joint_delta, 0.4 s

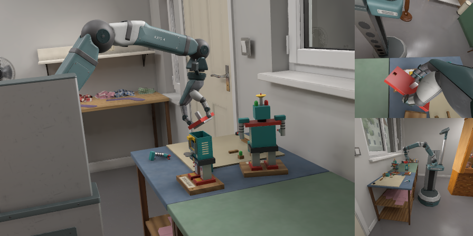R joints 77 32 76 82 -122, 143 -519 241, -46 -29 -84, 54 66 -52, 48, tips 15 14 124, 23 77 125, 7 78 125. Torso joints 555. Base. Camera -1140 -76 557, 94 -26 -22, -29 -95 -8

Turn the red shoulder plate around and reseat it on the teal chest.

R505526461572337485t501516498i499491499m500492498
